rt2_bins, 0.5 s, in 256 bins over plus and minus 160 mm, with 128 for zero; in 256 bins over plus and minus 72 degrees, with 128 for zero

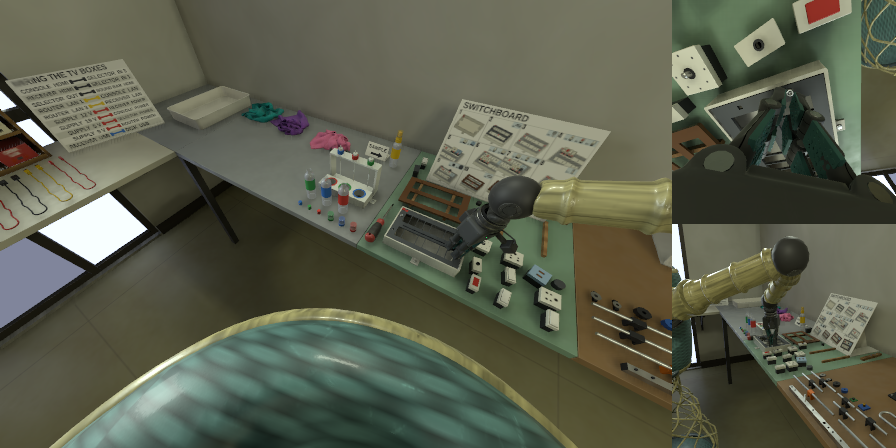R 566 -194 57, 10 9 -99, -64 77 1, 8. Base. Camera 123 24 601, 60 20 -77, 31 -95 0

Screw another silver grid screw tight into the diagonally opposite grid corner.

0 129 127 128 128 128 122 214 128 128 128
